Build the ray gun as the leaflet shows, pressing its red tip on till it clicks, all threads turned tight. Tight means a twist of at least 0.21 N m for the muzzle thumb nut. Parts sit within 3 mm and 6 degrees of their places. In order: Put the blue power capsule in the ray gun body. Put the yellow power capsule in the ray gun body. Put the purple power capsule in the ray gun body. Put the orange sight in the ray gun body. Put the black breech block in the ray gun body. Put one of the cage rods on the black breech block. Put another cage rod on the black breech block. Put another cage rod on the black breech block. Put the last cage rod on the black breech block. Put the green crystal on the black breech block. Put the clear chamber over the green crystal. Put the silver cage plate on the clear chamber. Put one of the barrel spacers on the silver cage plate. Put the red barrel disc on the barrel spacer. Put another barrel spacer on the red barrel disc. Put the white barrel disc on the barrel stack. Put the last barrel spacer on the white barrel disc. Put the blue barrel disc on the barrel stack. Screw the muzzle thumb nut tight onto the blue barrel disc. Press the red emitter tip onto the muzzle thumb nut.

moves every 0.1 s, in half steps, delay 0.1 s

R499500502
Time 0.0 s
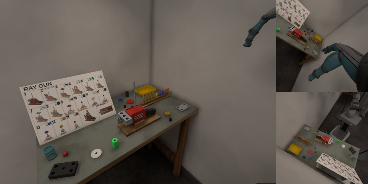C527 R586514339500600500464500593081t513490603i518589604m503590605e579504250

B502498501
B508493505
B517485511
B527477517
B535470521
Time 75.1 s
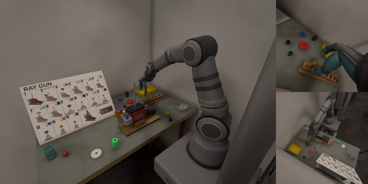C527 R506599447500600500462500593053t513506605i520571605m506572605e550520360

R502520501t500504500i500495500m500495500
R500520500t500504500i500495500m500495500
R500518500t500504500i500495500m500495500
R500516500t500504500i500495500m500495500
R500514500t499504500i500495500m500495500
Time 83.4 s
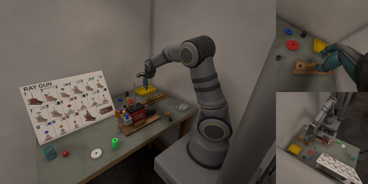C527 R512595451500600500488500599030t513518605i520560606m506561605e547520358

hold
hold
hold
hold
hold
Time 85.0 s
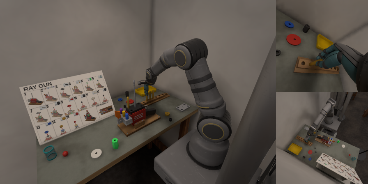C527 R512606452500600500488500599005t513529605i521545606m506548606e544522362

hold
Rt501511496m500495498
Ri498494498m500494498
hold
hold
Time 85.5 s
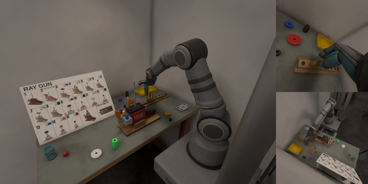C527 R512606452500600500488500599003t513532604i520546606m505549605e544522362

R500482500
R499458497500502500500
R500420480500512500500
R499392456500522500500
R505390417500540500500
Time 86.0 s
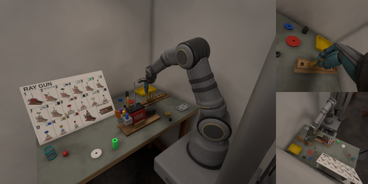C527 R512601451500600500489500599003t513532604i520546606m505549605e545521360

R516406385498554499500
R530432363498564499500
R541450352498568499500t500510497i499494498m500494497
R543458349501572498500
R535458345501574498500
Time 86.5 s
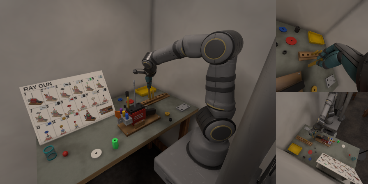C527 R515583429499600499523501597003t513532604i520546606m505549605e564515348

R509456345501578498500
R479456350499580497500
R434458368499576497500
R397464393499570497500
R366474421498560499500
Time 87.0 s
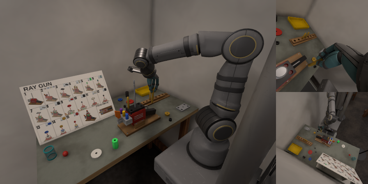C527 R516575400499600501568500573003t513531604i520545605m505549605e571515346

R358490446498550499500
R381510469497536501500
R419526485497522501500
R458526495
R483516499
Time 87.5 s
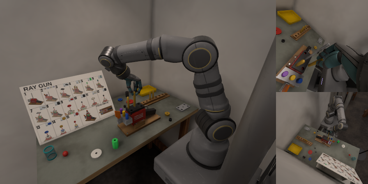C527 R492573389500600501588500547003t513531604i520545605m505549605e543520344

hold
hold
hold
R497502503500500496500
R492506503501500492500
R492510503
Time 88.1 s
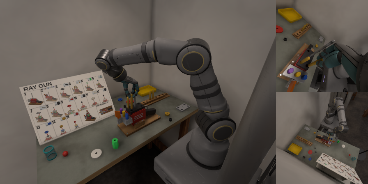C527 R490575388499600500589500545003t513531604i520545605m505549605e540521344

R494512504
R498514504
R501514503
R501516503
R502514501
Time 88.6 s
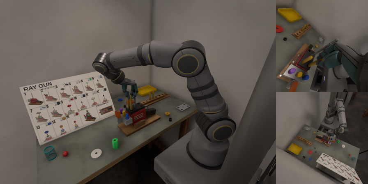C527 R488578389503600501589497545003t513531604i520545605m505549605e537522344

R502516501
R502518501
R501518503
R501518503
hold
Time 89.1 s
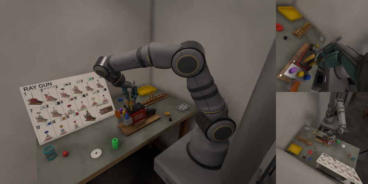C527 R488581389503600501589497546003t513531604i520545605m505549605e537523344

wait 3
Rt500505498i499498499m500497499
Rt500501500i500499500m500499500
Rt500499500i500501500m500501500
R502496501t500499500i500502500m500502500
R503480499t500498500i500503500m500503500
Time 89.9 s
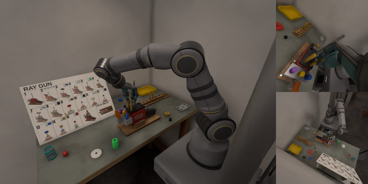C527 R489583389503600501589497545006t513530605i520546606m505549606e536523344

R508458491500496500500t500497500i500503500m500503500
R534440460499478502500t500492500i500511500m500509500
R566434432498458504500t500490500i500512500m500510500
R594446447496428505500m500507500
R609464488496406505500
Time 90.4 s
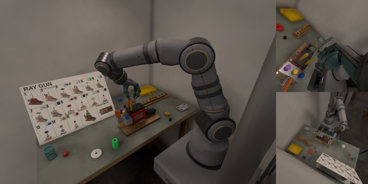C527 R492575384502600501585498553021t513523605i520556606m505557605e545519343

R607486550497390501500e705494535
R598502596500384500500e693518541
R583514633500388500500e666534538
R570520653500396500500e632540532
R551524667500414500500e582532528
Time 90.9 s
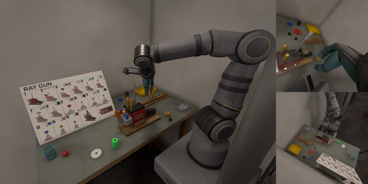C527 R512571392499600499530501595030t512518605i520561606m505560606e583517348

R532526675503430499500e531516530
R517530679502448501500e482500538
R508532681502458501500e448492550
R503532682504466502500e439498567
R501532676506470502500e453516595
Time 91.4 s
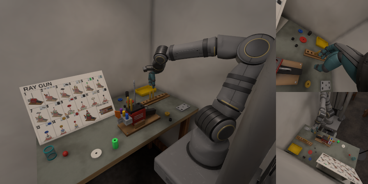C527 R519577425500600497481503598030t512518605i520561606m505560606e590520356

R500558659506476501500e475538611
R501590631504480500500e488552615
R499604589503488499500e491546587
R499594548
R500560520502498501500
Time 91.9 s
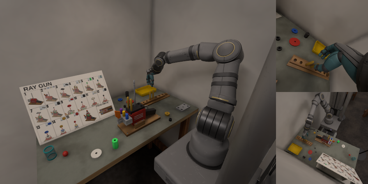C527 R519591453500600499463501593030t512518605i520561606m505560606e585527376

R501530507
hold
hold
hold
hold
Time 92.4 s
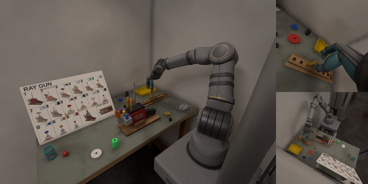C527 R519598456500600499462501593030t512518605i520561606m505560606e584529379

hold
R500520504t500506500i500493500m500494500
R500540504502502501500
R498548504t500506500i500493500
R498542504t500505500i500493500m500494500
Rt500505500i500493500m500494500
Rt500505500i500493500m500494500
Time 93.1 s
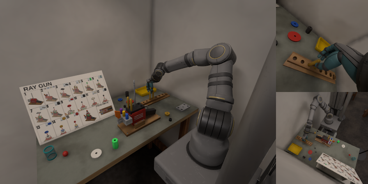C527 R519604457500600500463500593017t513524605i520553606m505554606e583530381

R500504500t500505500i499493500m500494500
Rt500505500i499493500m500494500
Rt500500499i499497499m500494500
Rt501505498i499495498m500498498
Rt501510497i499495498m500498498
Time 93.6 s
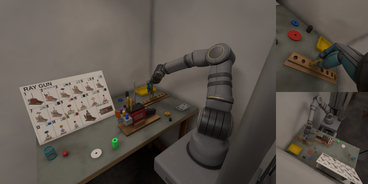C527 R518606456500600500463500593006t512528605i520545606m505546606e582530381

Rt502515496i499493498m500498498
Rm500496498
hold
Rt501511496i497492497m499494497
hold
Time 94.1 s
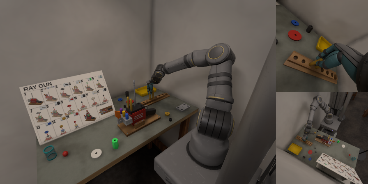C527 R518606457500600500463500593004t512530605i521545606m506547606e582530381

R500490500
R500472500
R494444489501498498500
R485414468500496500500
R474402434500490500500
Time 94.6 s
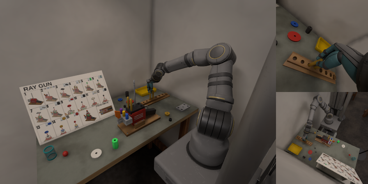C527 R518603456500600500463500593003t512530604i520545606m505546605e583529380

R462406401498486499500
R452422378498482499500
R447434364498480499500e511470424
R445440359498478499500e522482438
R445442359498478499500e531494457
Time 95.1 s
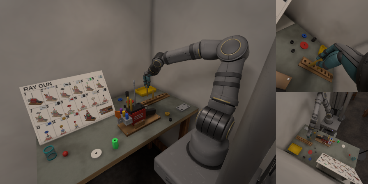C527 R511585438500600500455499589003t512530604i520545606m505546605e584522366

R446442360498478499500e531500472
R448442363498480499500e529504484
R454458383498482499500
R468484417
R481506453497492501500
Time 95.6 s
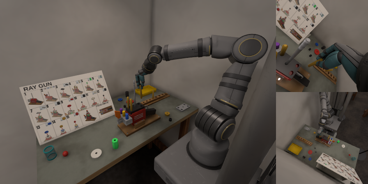C527 R500574411500600500443500582003t512530604i520545606m505546605e589521360

R492512479t503512496
hold
hold
hold
hold
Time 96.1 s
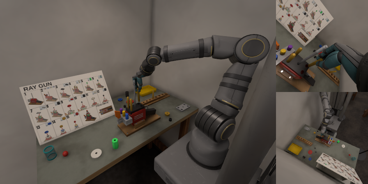C527 R498575404500600499440501580003t512530604i520545606m505546605e590521359

R501506498503500503500
R500512496505500509500
R500518496505500509500
R500518496504500506500
R500516500
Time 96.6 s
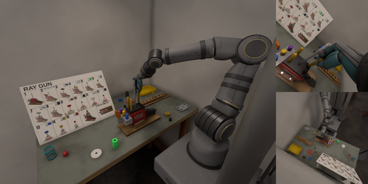C527 R498577404497600502440497580003t512530604i520545606m505546605e591521359

R500516500
R501516503
R501518503
R501518503
R499518502
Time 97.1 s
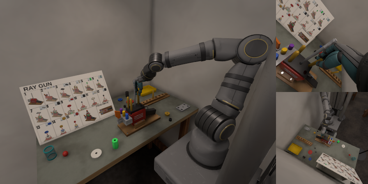C527 R498581404496600502440496580003t512530604i520545606m505546605e591521358

R500514500
R500508500
hold
hold
Rt501509497i499494498m500497498
Rt500503499i500498499m500499499
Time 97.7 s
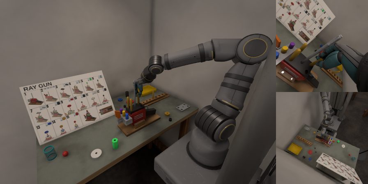C527 R498583404496600502440496580003t512530604i520545606m505546605e590521357

Rt500499500i500501500m500501500
R499496502t500499500m500501500
R499476502t500498500i500502500m500502500
R502452505t500498500i500502500m500502500e513508510
R513428530500504500500t501494500i499507499m500506500e518512514
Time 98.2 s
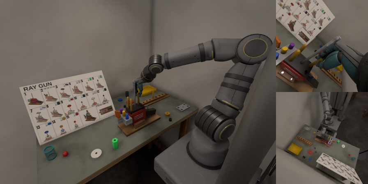C527 R498581404496600502440496580008t512527605i521547606m505548605e590521357

R527420559498508499500t501490500i500514499m500511500e515510517
R545458598499514497500i499513499m500511500e505506515
R558506625497516497500t500495500e493502517
R567550644497518497500e482500521
R572568652499520497500i500501500e473502532
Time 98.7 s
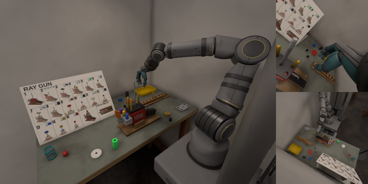C527 R505573419497600501445497584030t513518605i520561605m505560605e592522360

R573574655499520497500e472508547
R573574655500522496500m501500500e477520564
R572576652500520496500
R567580644500520496500
R552580609
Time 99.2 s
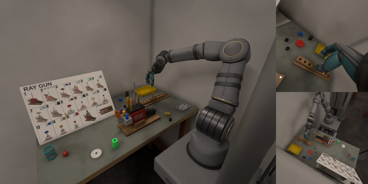C527 R519587449499600500457500590031t513518605i520561605m506561605e588525370

R533574571501510498500
R515552532
R505528513
hold
hold
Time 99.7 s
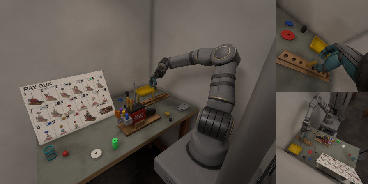C527 R525598460500600500463500593031t513518605i520561605m506561605e587531380

hold
hold
hold
R499522502t500504500i500497500m500497500
R499540502t500505500i500496500m500495500
R499550502t500505500i500496500
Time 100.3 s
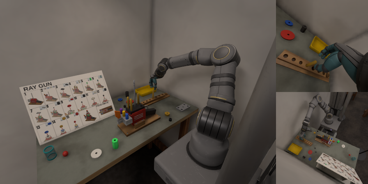C527 R525599461500600500463500593030t513518605i520561605m506560605e587531380

R499542502t500505500i500496500m500495500
Rt500504500i500496500m500495500
R499512502t500504500i500496500m500495500
Rt500504500i500495500m500495500
Rt500505500i500495500m500495500
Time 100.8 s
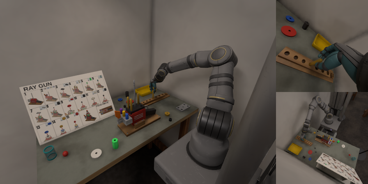C527 R524606461500600500463500593016t513525605i520554605m506553605e586532383

R500500500t500505500i500495500m500495500
Rt500505500i500495500m500494500
Rt500500499i500495500m500499500
Rt500503499i500499500m499498499
Rt500508497i499498499m499497498
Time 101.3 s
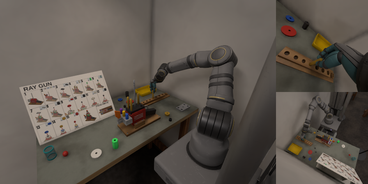C527 R524606461500600500463500593007t513529605i520548606m506547606e586532383

Rt501512496i499498498m499496497
Rt501509497m500497498
Rt501508498i499496499m500497499
R500488500
R500470500i499495499m500496499
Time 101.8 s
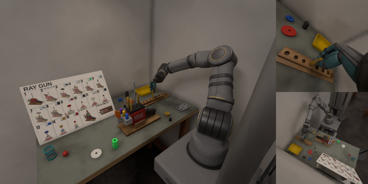C527 R524606461500600500463500593005t513531604i520549605m505547605e586532383

R505438487500504500500
R514406467500510500500
R521390435500518500500
R526400402500528500500
R524422378500536500500t500510497i499495498m500496498e492436360
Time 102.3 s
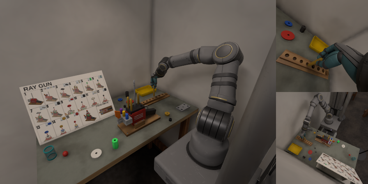C527 R526594457500600500467500594005t513531604i520549606m505547605e587527375

R514448358498544499500t500511496i499494497m500495497e504456369
R501462348496548498500e524482397
R481462346496552498500e523494425
R456460349498554499500m499495498e507496453
R430456357498556499500e472488473
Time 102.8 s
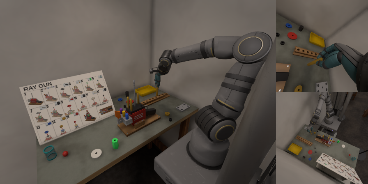C527 R528581430500600500494500600004t513531604i520549605m506547605e588519351

R408458368500554500500e436480486
R391462382498552499500e402476491
R388472400498544499500
R407494428498534499500
R436512456500522500500
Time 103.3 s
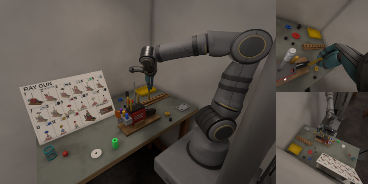C527 R511574404500600500530500595003t513532604i521549605m505546605e577515347

R467516480
hold
hold
hold
R498506499501500498500
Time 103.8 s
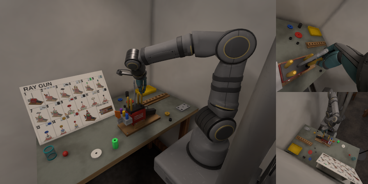C527 R503575399500600500539500592003t513532604i521549605m505546605e567515346

R496512494504500495500
R496518494
R497518497
R500516500
R499514502
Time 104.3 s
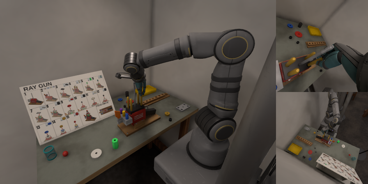C527 R502578398502600502539497592003t513532604i521549605m505546605e566515346

R499516502
R499518502501500498500
R501518503
R501518503
hold
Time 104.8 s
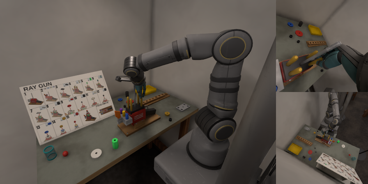C527 R502581398503600502539497592003t513532604i521549605m505546605e564515345

hold
R500502500
Rt501509497i498493498
hold
hold
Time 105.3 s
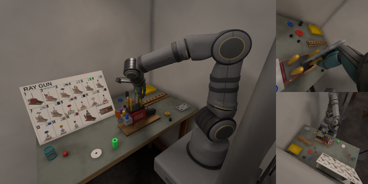C527 R502583398503600502539497592003t513532604i520549605m505546605e564515345

Rt501505499i499496499m500498499
R501500503500498500500t499500500i501500500m500501500
Rt500499500i500501500
R501496503t500499500i500502500m500502500
R501480503t500498500i500502500m500502500
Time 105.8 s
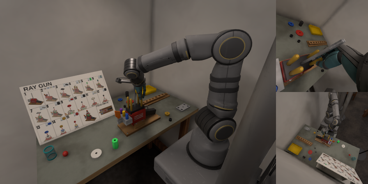C527 R502583398503600503539497592006t513530605i521550606m505547605e564515345

R502460496t500497500i500503500m500503500
R508446475t500492500i500509500m500510500
R516450446499500502500t500487500i500514500m500515500
R523484410501496503500t500484500i500516500m500517500
R523526379500490504500i499510500
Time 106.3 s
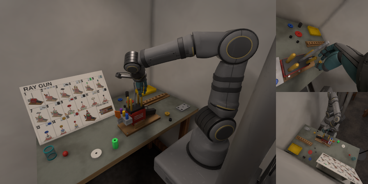C527 R503575393502600503538497592027t512521605i521561606m505559605e568515346

R510562363501480507500
R491580362502468512500
R463590373501456518500
R434594389500444522500
R403594415497434527500
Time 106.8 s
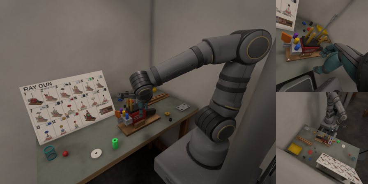C527 R502587367494600505521497598045t512511605i520568606m505568605e576515346

R382592441495426528500
R367584465491422531500
R365578484489424530500
R391568495490440524500
R428560502493460517500
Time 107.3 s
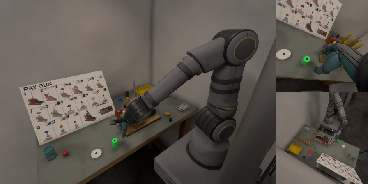C527 R478605357476597493473500596045t512511605i520568606m505568605e564515342

R462540501496478509500
R485522505
hold
hold
hold
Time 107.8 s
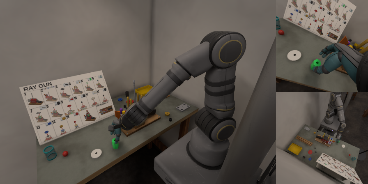C527 R471611356472595488460500592045t512511605i520568606m505568605e556516341

hold
hold
hold
R499516502498498499500t500504500i500497500m500497500
R498532504t500506500i500495500m500495500
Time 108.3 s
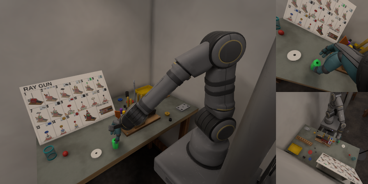C527 R471611357472595488460500592045t512511605i520568606m505568605e556516341

R500538504500496500500
R500532504t500505500i500494500m500495500
R501520503500498500500t500504500i500494500m500495500
Rt500504500i500494500m500495500
Rt500504500i500494500m500495500
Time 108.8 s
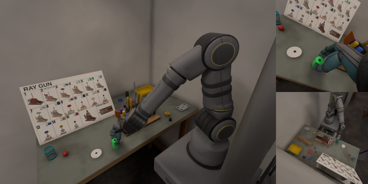C527 R471617357472595487458500591030t513518605i520560606m505560605e552517340

Rt500504500i500494500m501495500
Rt500505500i500494500m501495500
Rt500500499i500499500m500495500
Rt500504499i500497499m500499499
Rt501509497i500495498m499497498
